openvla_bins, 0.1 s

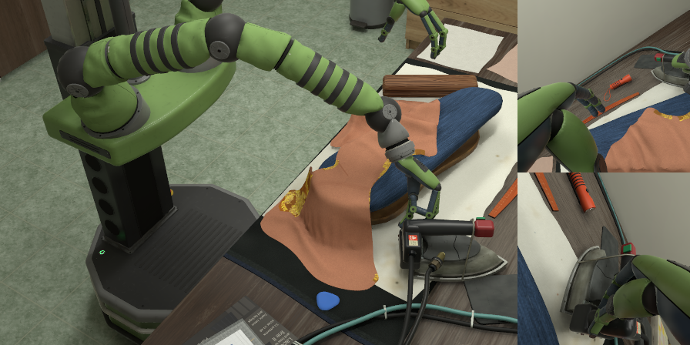R 337 112 1529, -16 95 26, 92 24 -32, 7, tips 16 23 147, 15 56 143, 6 34 77. L 357 -305 1654, 7 75 66, -82 -33 46, 118, tips 15 27 141, 23 -110 144, 6 -110 144. Camera 1199, -7 -75 -66

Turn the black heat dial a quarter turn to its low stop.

127 128 128 127 117 119 0 128 125 128 128 130 129 129 128 127 128 128 128 128 128 128 255 128 128 128 128 128 128 128 128 128
